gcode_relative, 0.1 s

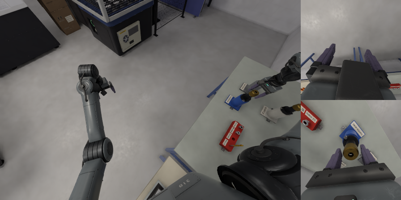R 195 -838 188, 0 0 -100, 97 -22 0, 58. L 636 86 221, 0 0 -100, 0 -100 0, 94. Camera 215 -28 801, 38 -19 -90, -45 -89 0

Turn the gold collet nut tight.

T1 G91 G1 X-0.4 Y-0.3 Z0.1 A0.0 B0.0 C11.6 S58.0
